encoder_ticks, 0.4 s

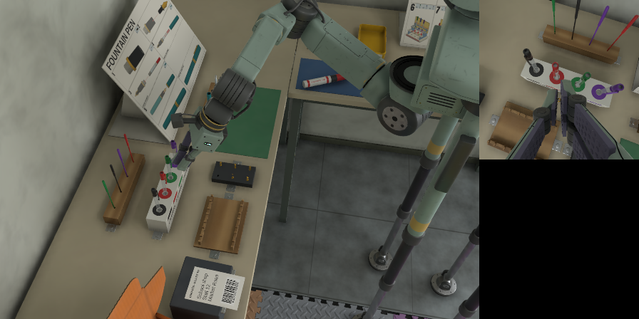R joints 21 108 -77 110 -94 81 62, 676 330 942, 42 25 -87, 52 -86 0, 3. Torso joints 571. Camera 273 958 1865, 24 -58 -78, -93 -38 0
2288,3281,1174,3304,977,2972,2754,3,571

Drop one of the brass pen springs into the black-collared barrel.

2145,3301,1136,3120,973,2974,2706,0,571
